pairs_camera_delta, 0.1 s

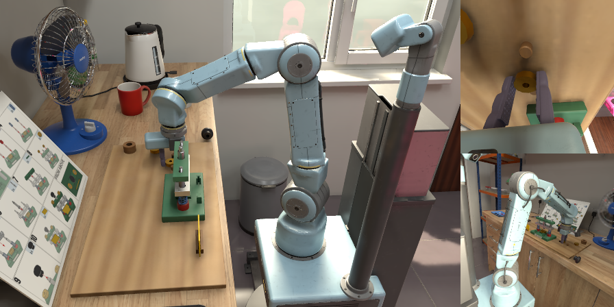R -152 19 1135, -2 84 55, 98 -9 17, 29. Base. Camera 664, 1 -84 -54

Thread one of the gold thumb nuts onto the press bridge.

position x=+1 y=-7 z=-6 rotation rx=+0.0 ry=-0.4 rz=-0.3 grip=-10 | base forward=+0 left=+0 turn_left=+0.0
